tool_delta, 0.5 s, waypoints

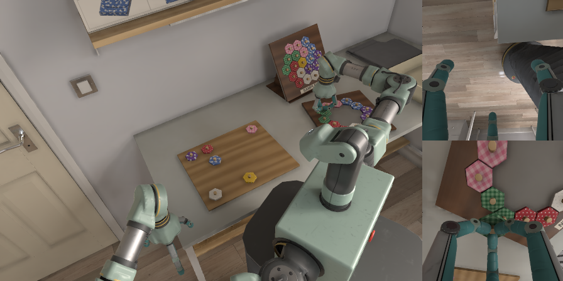R 384 920 1073, 0 100 0, 18 0 -98, 8, tips 0 -12 132, 10 6 132, -11 6 132. L -228 822 410, 0 100 0, 62 0 79, 142, tips 0 82 147, 71 -41 147, -71 -41 147. Base. Camera 1781, -10 70 71, 99 14 0

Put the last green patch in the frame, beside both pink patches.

R587480521500501499492t500504497i494497496m506496496 L500500500 B500500500
